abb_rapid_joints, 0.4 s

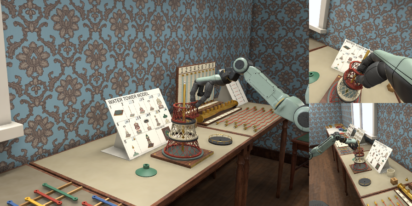R joints 12 5 120 17 -73 -1, 631 -20 1024, 28 22 -93, 96 -9 27, 0, tips 20 48 148, 30 64 149, 9 63 149, -13 52 67. Torso joints 726. Base. Camera -58 1256 1348, 57 -79 -22, -81 -59 1
MoveAbsJ [12.0,4.9,119.6,17.5,-72.8,-1.1], vmax, fine, tool0;
g_MoveTo 0.0;
Set_thumb [19.9,48.4,147.7];
Set_index [30.3,63.5,148.9];
Set_middle [8.8,63.1,149.1];
Set_ring [-13.5,51.9,67.5];
Set_torso [726.5];
Set_base [0.0,0.0,0.0];

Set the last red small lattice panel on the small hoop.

MoveAbsJ [11.6,5.3,117.2,17.6,-70.8,-1.3], vmax, fine, tool0;
Set_thumb [21.7,62.5,142.8];
Set_index [29.3,57.7,146.7];
Set_middle [7.4,56.0,145.5];
Set_ring [-13.5,52.0,67.5];
Set_base [-0.1,0.0,0.0];
